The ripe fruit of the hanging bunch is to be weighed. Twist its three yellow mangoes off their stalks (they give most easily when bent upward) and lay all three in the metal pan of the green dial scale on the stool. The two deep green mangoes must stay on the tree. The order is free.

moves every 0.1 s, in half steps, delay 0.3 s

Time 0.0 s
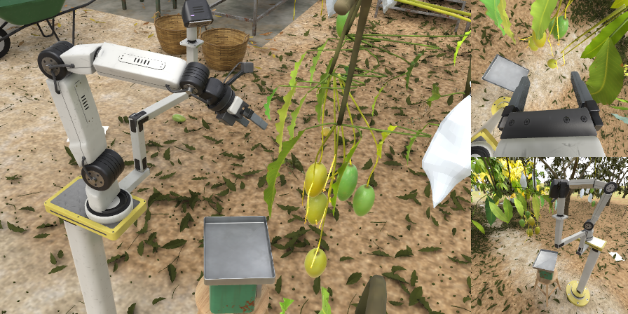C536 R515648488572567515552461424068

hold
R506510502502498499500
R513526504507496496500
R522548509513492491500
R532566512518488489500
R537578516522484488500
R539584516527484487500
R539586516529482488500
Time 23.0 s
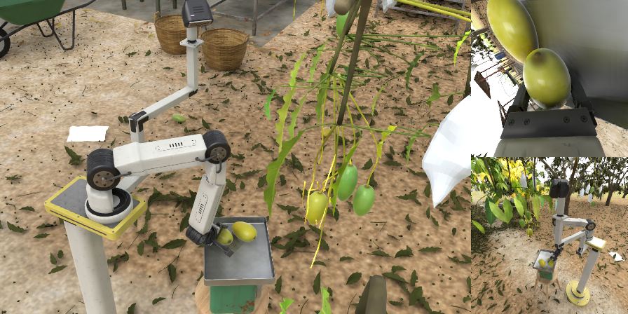C536 R495804550541564565455576453064

R497504497
hold
R497504497499500502500
hold
hold
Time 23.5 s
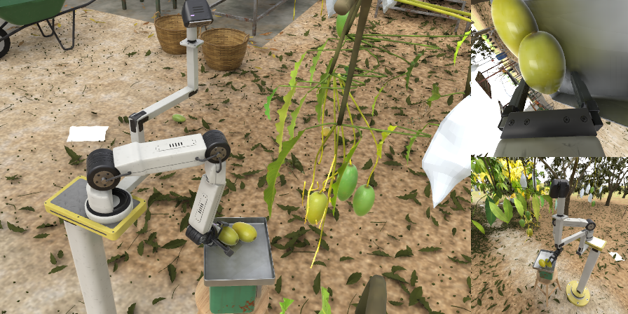C536 R495804550541564565455576454068

R493494489
R487484481
R483472474
R479464473499498502500
R466462473498494508500
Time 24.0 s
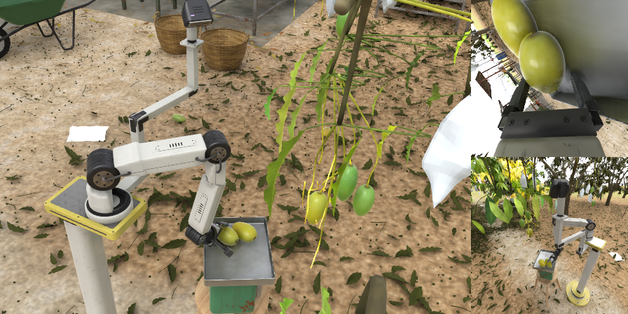C536 R494802547541564565455576453068

R454466480493490515500
R445480489489484522500
R442496497485480527500
R442502499481480528500
R443500495479480527500
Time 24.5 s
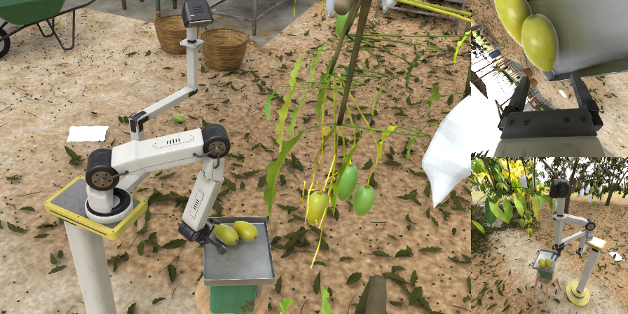C536 R484794542530571564451569447068

R447498488476478524500
R451498481475478521500
R461498476471480518500
R471496470471480514500
R481496467467480511500
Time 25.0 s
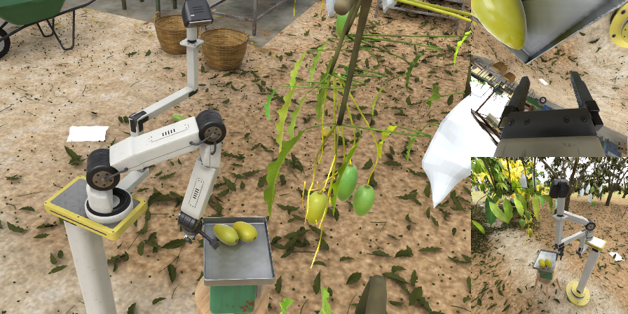C536 R470794540500586551450544426068

R493498462465482506500
R510498461464484501500
R522498461465484498500
R535498461464486493500
R545498462464488489500
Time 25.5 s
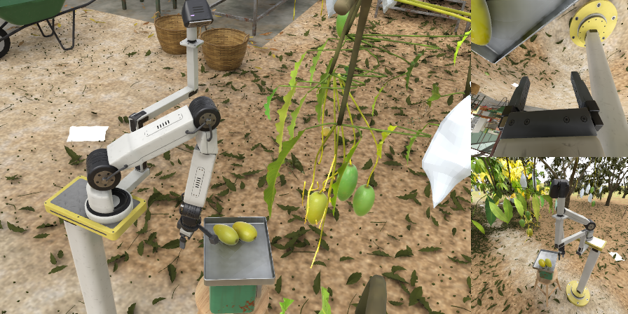C536 R467794530487597522461515409068

R555496465465490485500
R562494467467490484500
R570490469469490480500
R576486471468492475500
R579482476471494472500
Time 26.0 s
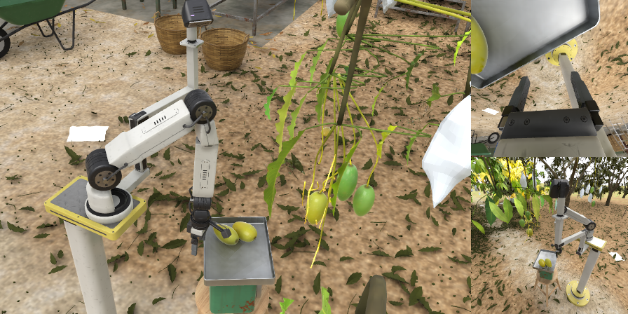C536 R479793521496599489472489405068

R580478478473494473500
R581474483473496471500
R582470485474496469500
R581466489476496468500
R578462492479496466500
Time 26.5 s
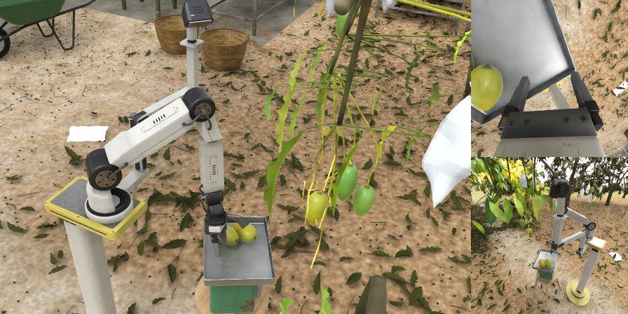C536 R500787514521591464472471409068

R576458496481498467500
R576456498481498465500
R573452501482498463500
R570450505484496464500
R569448508486496464500
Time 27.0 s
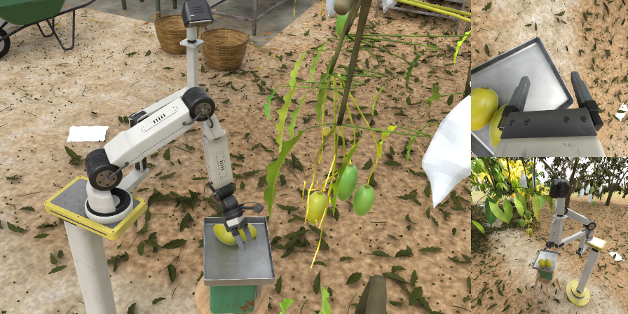C536 R521777513547572449464463414068

R566446510488496463500
R561442512489496461500
R558442516489496461500
R553440518491496462500
R549440519493496462500
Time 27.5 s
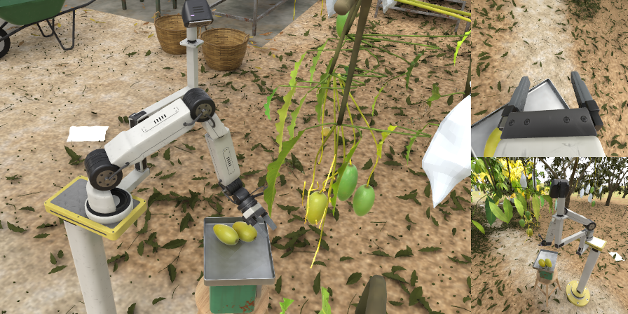C536 R540761515571542444454468417068

R544442520494496465500
R536448517494496467500
R527458515496498474500
R518472510497498482500
R509486505
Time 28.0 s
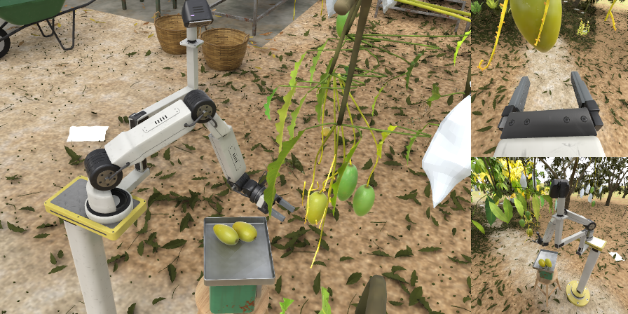C536 R551748520582516444448478417068

hold
hold
hold
R524502484
R545506470
R550506465
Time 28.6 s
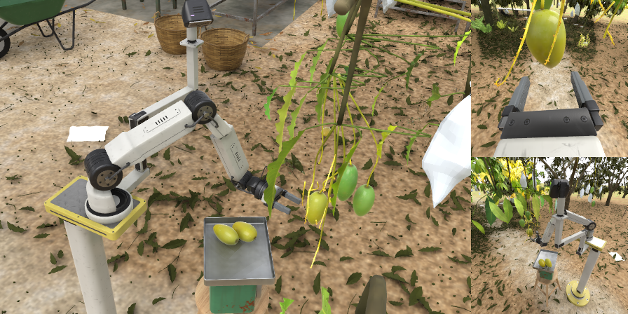C536 R553744521583509445447481417068

R545504470
R539504474
R532504478
R524502484
R517498491
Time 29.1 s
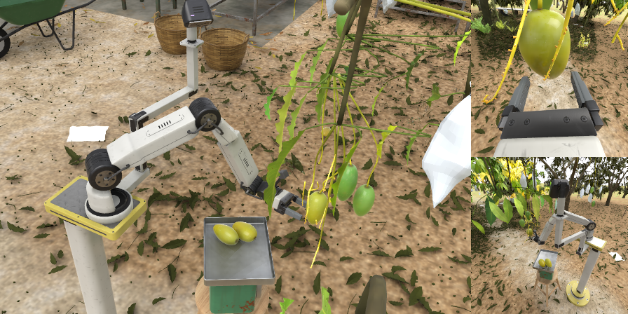C536 R565745514583509445447481417068

R510492495501500498500
R504490499
R502492501
R499496502
hold
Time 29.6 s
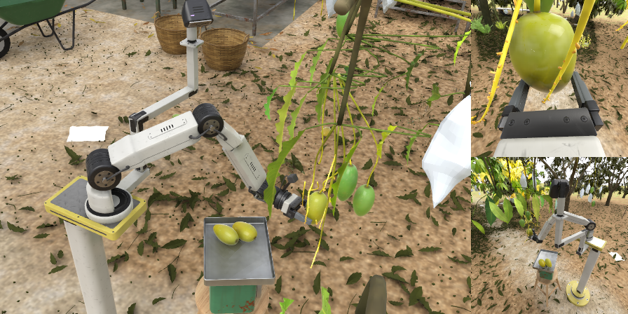C536 R569744511583509445447481417068

R500498500500500500491
hold
hold
hold
R500500500500500500491
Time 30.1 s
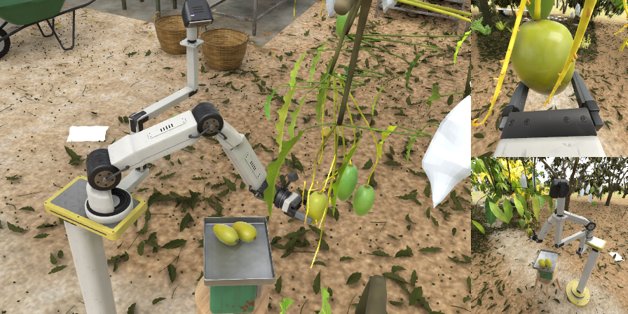C536 R569743511583509445447482417066

hold
R500500500500500500491
hold
hold
R499500498
R495498494
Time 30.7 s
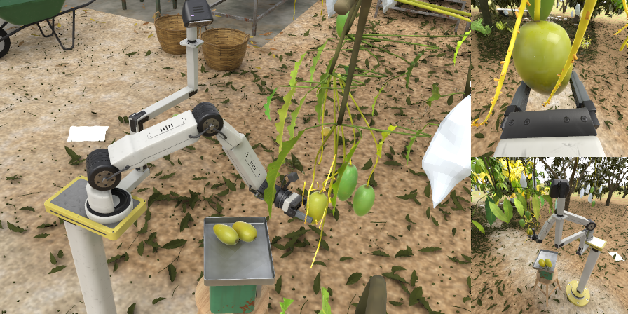C536 R569743511583509445447482417062

R494498492498500501500
R491496489
R490496486496500501500
R489494482495500503500
R494494492494500505500
R495494494493500504500
R497494495488500505500
R499496496488500507500
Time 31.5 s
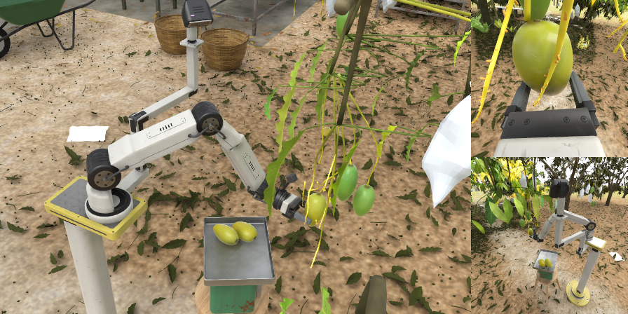C536 R567743509583509445448477418062

R499498498
hold
hold
hold
R496516493
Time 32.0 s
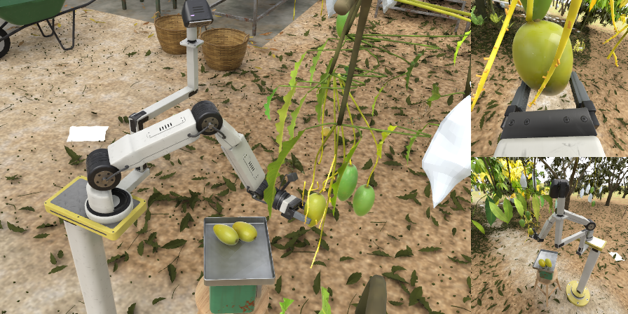C536 R567742508582509444449470420062

R491534487
R486548483500502500500
R481554486502504501500
R468560496508510502500
R451564508514516502500
R437568522520522502500
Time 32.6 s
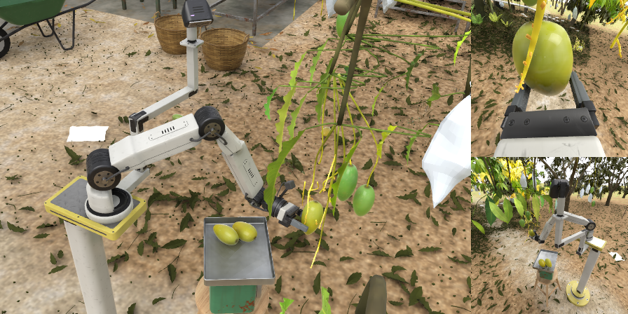C536 R564752505582509443448470420062

R427572528524528503500
R424572531526530504500
R422574530525530501500
R423572533525530499500
R425570532525530499500
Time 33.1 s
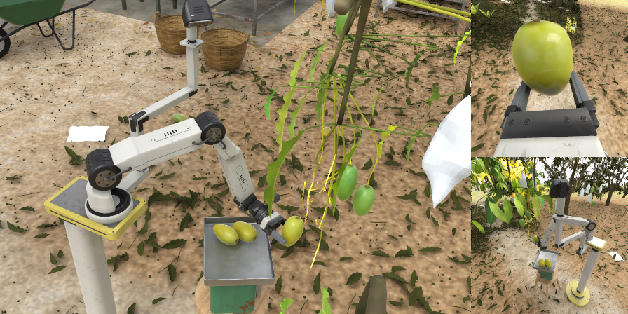C536 R545772511566525429430484430062

R427570532525530499500
R430568529525528499500
R447560523528522504500
R468552517532514512500
R483544514533506516500
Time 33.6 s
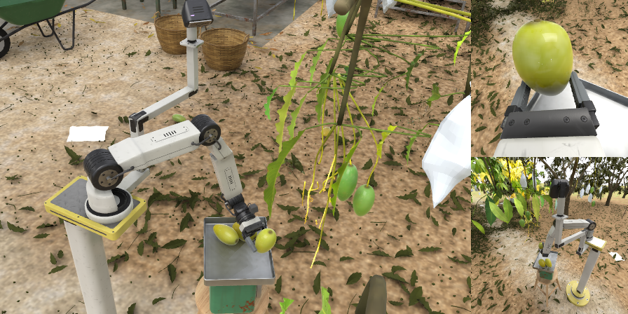C536 R528789518547540422415497447062

R491536508535502517500
R496532507535500517500
R498530508532500518500
R496528507528500517500
R496522505526500512500
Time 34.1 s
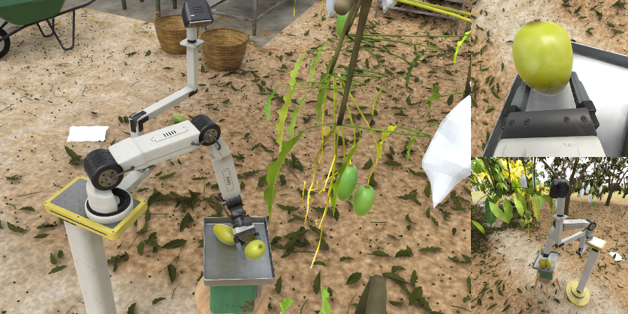C536 R523801521535568436412501453062

R499518504519500508500
R499514504513500506500
R499508502
R500502500
hold
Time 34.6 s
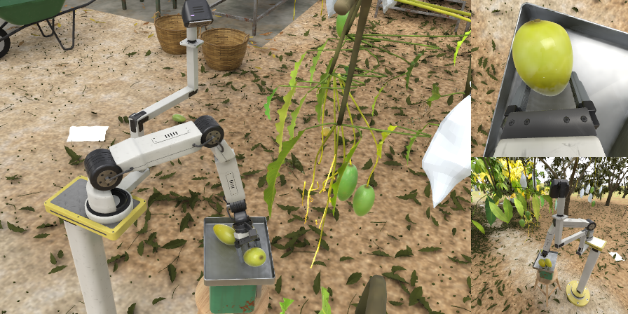C536 R522807523526583451412500453062

hold
R500500500500500500510
hold
hold
hold
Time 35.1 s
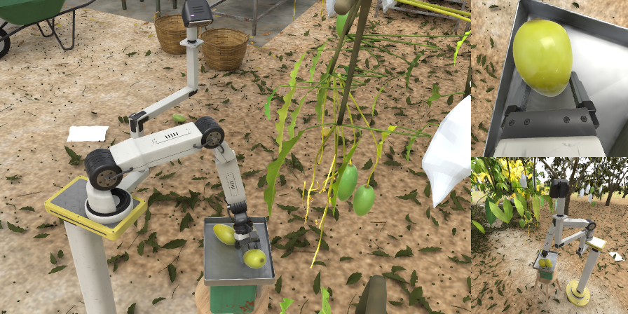C536 R522808523526584452412501453068

R500498500
R497490503
R495482509
R491474514
R491466516
